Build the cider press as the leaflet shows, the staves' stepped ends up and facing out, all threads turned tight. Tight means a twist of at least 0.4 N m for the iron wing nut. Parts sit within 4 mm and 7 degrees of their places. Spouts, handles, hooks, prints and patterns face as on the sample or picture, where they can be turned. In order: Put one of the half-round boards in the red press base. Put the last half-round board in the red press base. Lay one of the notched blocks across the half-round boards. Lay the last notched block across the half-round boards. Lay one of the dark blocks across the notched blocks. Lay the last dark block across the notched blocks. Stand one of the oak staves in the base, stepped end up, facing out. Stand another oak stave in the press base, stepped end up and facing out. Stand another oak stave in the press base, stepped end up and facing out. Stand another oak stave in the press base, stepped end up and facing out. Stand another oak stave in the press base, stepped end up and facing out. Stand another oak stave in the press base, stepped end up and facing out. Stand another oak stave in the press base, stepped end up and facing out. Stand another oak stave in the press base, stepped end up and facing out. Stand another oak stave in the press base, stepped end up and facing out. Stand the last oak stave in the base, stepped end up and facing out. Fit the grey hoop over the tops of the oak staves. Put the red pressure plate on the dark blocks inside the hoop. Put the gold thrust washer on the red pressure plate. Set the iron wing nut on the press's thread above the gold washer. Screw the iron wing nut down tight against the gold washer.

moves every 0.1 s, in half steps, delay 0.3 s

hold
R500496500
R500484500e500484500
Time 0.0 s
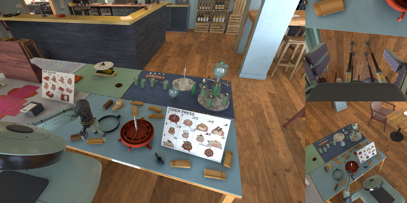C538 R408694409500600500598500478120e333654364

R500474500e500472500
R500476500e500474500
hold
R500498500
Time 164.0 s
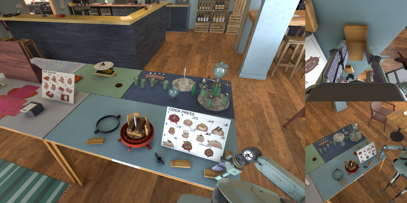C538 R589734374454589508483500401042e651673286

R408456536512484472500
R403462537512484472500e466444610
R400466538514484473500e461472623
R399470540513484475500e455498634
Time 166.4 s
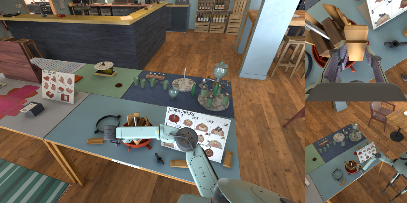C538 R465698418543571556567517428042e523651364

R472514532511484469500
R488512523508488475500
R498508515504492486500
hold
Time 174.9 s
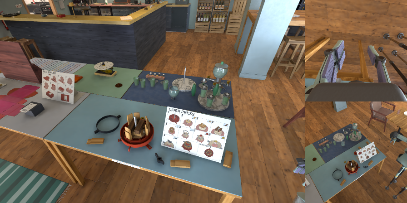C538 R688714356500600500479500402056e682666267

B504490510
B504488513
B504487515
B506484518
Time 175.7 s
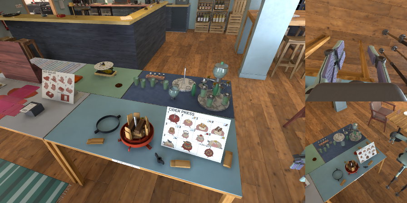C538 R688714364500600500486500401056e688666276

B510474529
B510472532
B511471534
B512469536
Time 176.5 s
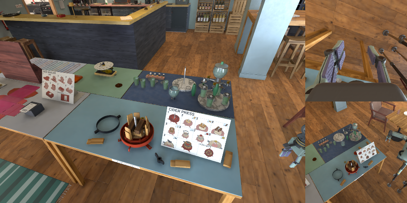C538 R685714385500600500504500400056e702666299

B515461545
B515461545
B516461546
B516460547
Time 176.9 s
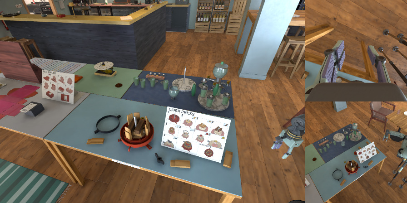C538 R682714399500600500517500401056e709666316

B517457549
B517456550
B518456551
B518455552
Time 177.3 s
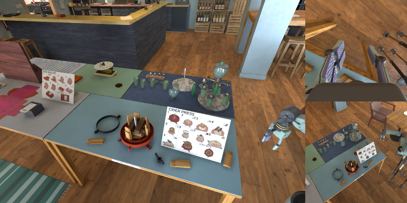C538 R675714414500600500531500405056e714666336

B518455551
B518455552
B518455552
B518455552
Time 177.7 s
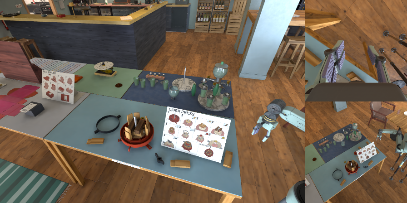C538 R666714429500600500545500411056e717666358

B518456551
B518455552
B517456551
B517455552
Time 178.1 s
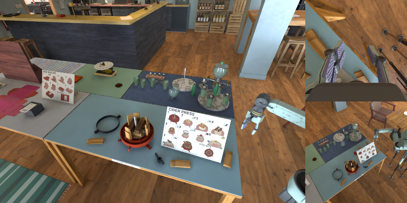C538 R654714443500600500559500419056e715666381

B517456551
B517457549
B517457549
B517457549
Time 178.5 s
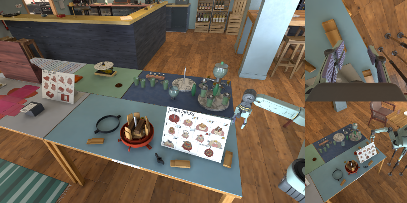C538 R640714454500600500571500429056e711666403

B517459548
B516460546
B515461545
B514462544
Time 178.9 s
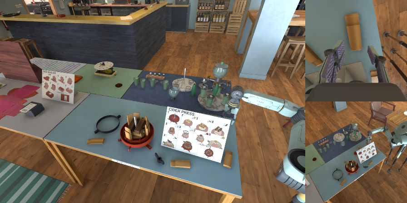C538 R626714464500600500580500441056e703666423

B514464541
B514464541
B513467538
B512468537
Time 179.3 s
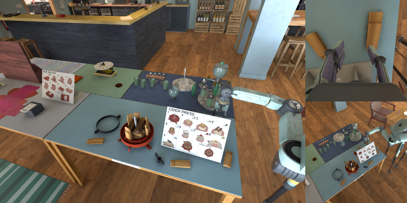C538 R612714469500600500588500452056e694666440

B512469536
B511472532
B510474530
B509475528
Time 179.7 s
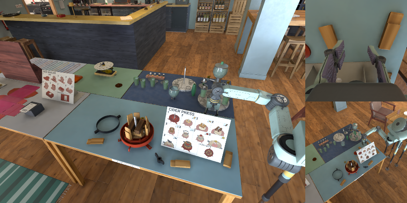C538 R599714473500600500593500463056e684666453

B508477526
B507479524
B507481522
B506483519
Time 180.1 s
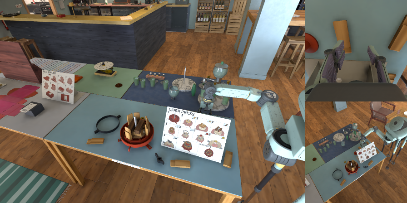C538 R589714475500600500596500471056e676666462

B506485517
B505487515
B504490512
B503492509
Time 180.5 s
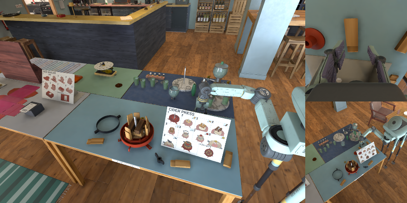C538 R581714476500600500597500477056e670666468

B502494506
B501497504
hold
hold
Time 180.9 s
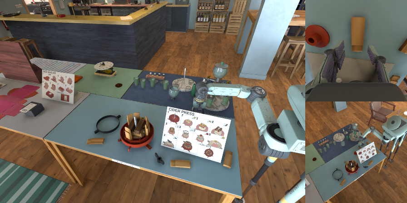C538 R577714476500600500598500481056e666666471

hold
hold
hold
R502504501
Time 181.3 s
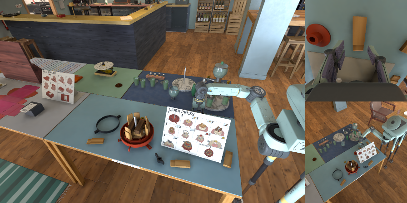C538 R577714476500600500598500481056e666666471

R508520502500502500500
R513540501500504500500
R512554500
R506558501
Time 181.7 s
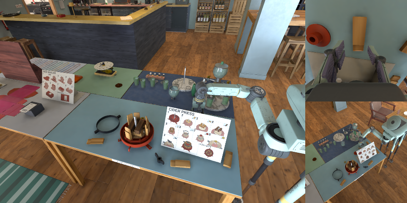C538 R577715476500600500598500481056e667667471

R503536502
R502512501
hold
hold
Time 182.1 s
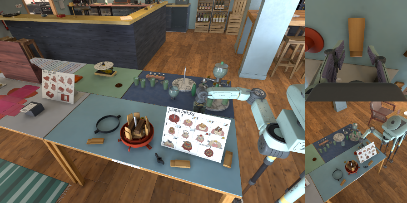C538 R579726476500600500598500479056e669672472

R500522500500502500500
R500542500
R500544500
R500528500
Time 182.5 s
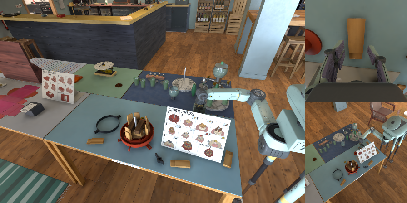C538 R579727476500600500598500479056e669673472

R500512500
hold
hold
R500500500500500500460
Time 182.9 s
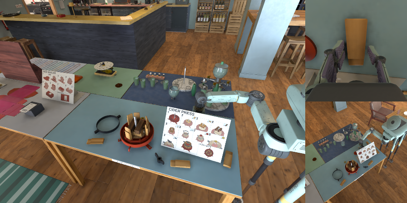C538 R579735476500600500598500478056e669676472

R500500500500500500460
R500502500500500500460
R500502500500500500460
R500500500500500500460
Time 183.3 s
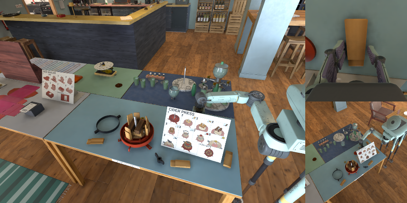C538 R579735476500600500598500478049e669676472

R500500500500500500490
R500500500500500500490
R500500500500500500490
hold
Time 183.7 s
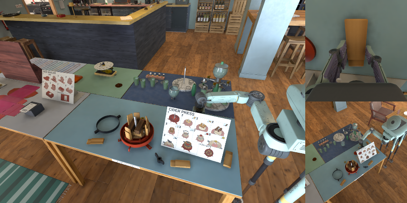C538 R579735476500600500598500478042e669676472

hold
R500474500499500502500
R497444501496500502500
R491416499492502505500
R481400496488502504500
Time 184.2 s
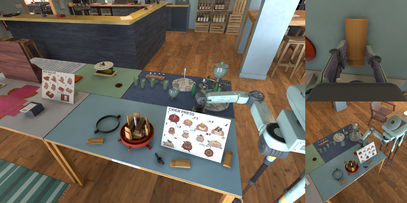C538 R579732476499600499598500478042e670675472

R476394493483504506500
R472392492481504508500
R468398490481504508500
R463398487481504508500
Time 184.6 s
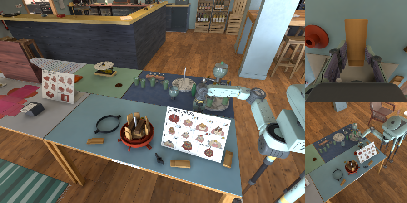C538 R576713476496599491597502476042e667668471

R459400483480504509500
R455400478480504509500
R452408471480504509500
R446410465479504508500
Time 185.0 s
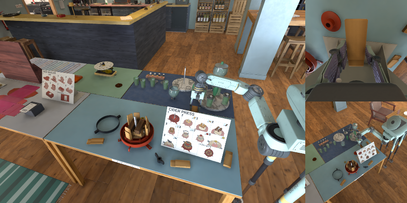C538 R567687472488596475596505473042e658661471

R443416459479504508500
R441420451480504509500
R440428445480506509500
R436430440480506509500
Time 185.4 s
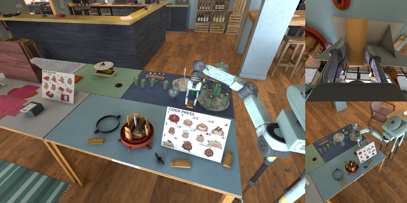C538 R557670465483591463595506470042e646655469

R436436440480504509500
R435436438480504509500
R434438435480506509500
R434440435480506509500
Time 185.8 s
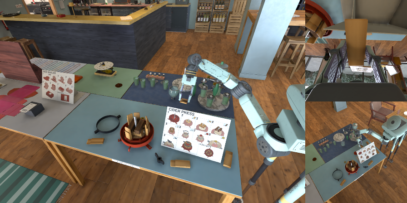C538 R542653451475582449593507465042e633651465

R443450443483504509500e458484477
R456462457486502508500e469488481
R475478476491502504500
R492492493
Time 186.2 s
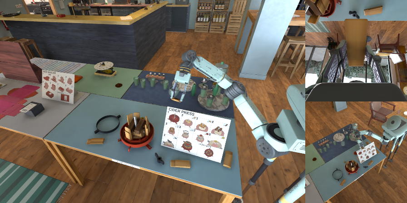C538 R530642439469574441592508462042e622647460

hold
hold
hold
B503495499
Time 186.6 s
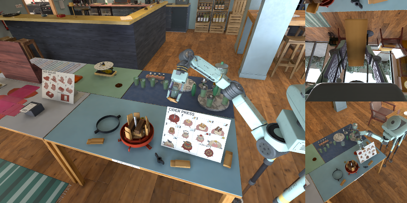C538 R527639436467571438592507460042e619646458

B507487499
B512478498
B516471497
B519466496
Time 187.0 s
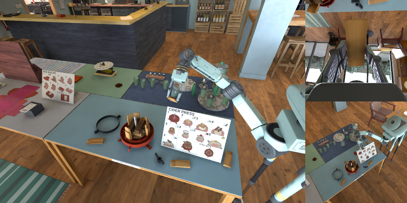C538 R526639438467572438591508460042e619646461

B519465496
B518466496
B517469497
B514475498
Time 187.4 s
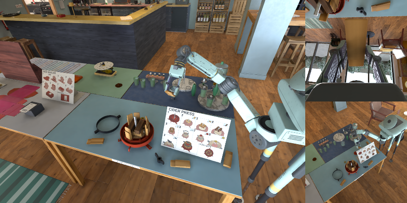C538 R524639456467571438591507459042e617646477

B509483498
B504491499
hold
hold
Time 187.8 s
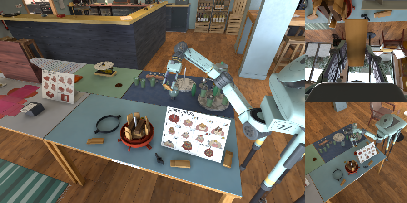C538 R522639471466571438591507459042e615646491

hold
hold
hold
hold
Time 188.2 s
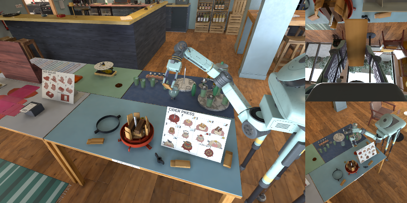C538 R522639471466571439591507459042e615646491

R484520504493502503500
R467544508484502507500
R452562513478504510500
R443572517475504511500
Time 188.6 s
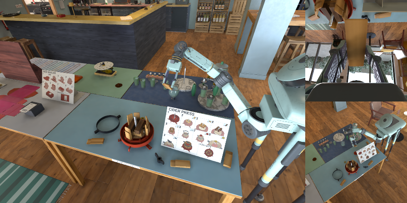C538 R521640471465570438590508458042e615648492

R439576517472504511500
R437578516472504511500
R442580514474506512500
R447582510474508512500
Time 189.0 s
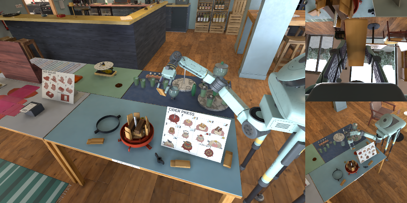C538 R507658475458552425589506454042e611664496

R448588509474508512500
R451588503473508514500
R455588497475510515500
R457588490476510513500
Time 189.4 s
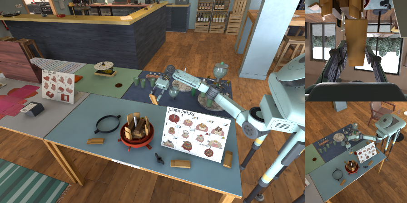C538 R497674477452535420586504450042e606683497

R455586485474508512500
R452582478475506511500
R457566474479504511500e476556469
R468546472483504509500
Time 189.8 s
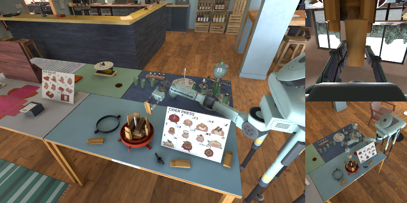C538 R487693475444513418583502444042e604703493

R483524483
hold
hold
R502500501
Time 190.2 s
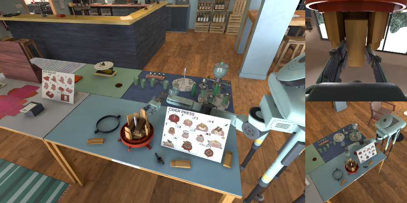C538 R480704470442500419581500442042e600713488

hold
R500504500
R500510500499500502500
R500516500
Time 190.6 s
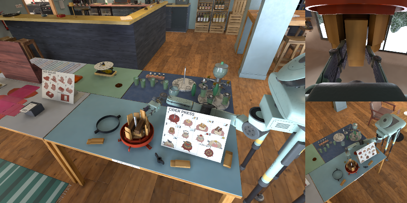C538 R480704470442500419581500442042e600713488

R500520500
R500522500
R500526500
R500526500
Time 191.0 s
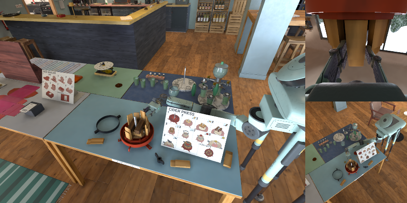C538 R480707470442499419581500442042e600714487

R501524498
R501514498
R500504500
hold
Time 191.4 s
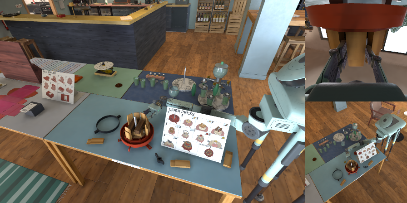C538 R480712470441499419581500441042e600717486

hold
R500502500501500498510
R500502500501500498505
hold
hold
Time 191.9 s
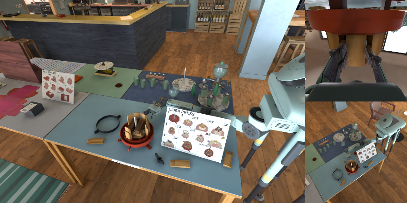C538 R480713470441499419581500441042e600717486

R507498511
R523498532
R530484539503502490500
R528462531507504476500
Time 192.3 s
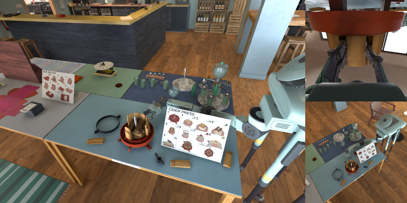C538 R480713471442500419581500442047e600717486

R521440512508504467500
R512432500509504466500
R505426491510504464500
R503426488510506464500
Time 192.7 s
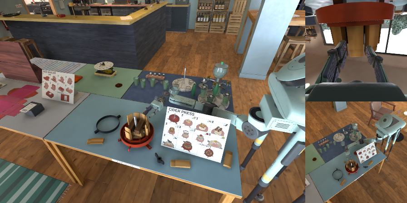C538 R486706477440512421579490439047e606710493

R505430480509506466500
R509430473509508466500
R515432463511510467500e513400505
R522436460511512467500e518402501
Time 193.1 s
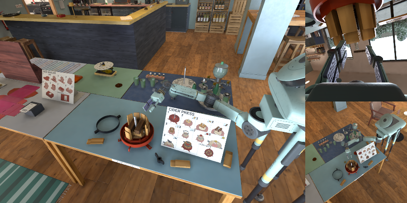C538 R487688473444536425570473434047e606691497

R528440456511514467504e521408496
R536444452510516468500e522414495
R544444447510516468500
R545448448510516468500
